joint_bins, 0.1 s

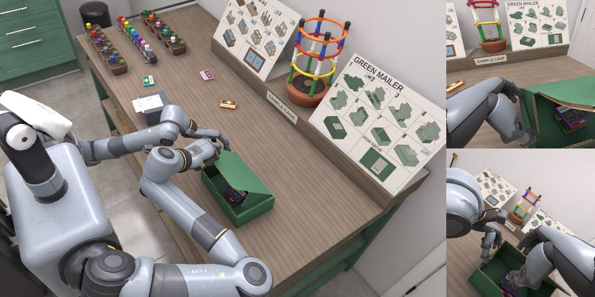R joints 64 41 -70 140 17 -98 89, 448 54 1007, 33 12 -94, 92 19 34, 45, tips 17 16 123, 26 78 125, 6 77 125, -13 40 67. L joints 9 33 -18 128 31 -76 59, 536 134 886, 3 -52 -86, -99 -14 5, 72, tips 19 -1 123, 28 -90 125, 6 -90 125, -13 -40 67. Torso joints 589. Base. Camera 144 -531 1819, 35 56 -75, 86 -51 2

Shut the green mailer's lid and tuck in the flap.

124 127 120 130 119 127 132 115 128 128 128 128 128 128 128 128 128 128 128 128 128 128 128 128 128 128 128 153 128 128 128 128 128 128 128 128 128 128 128 128 128 128 128 128
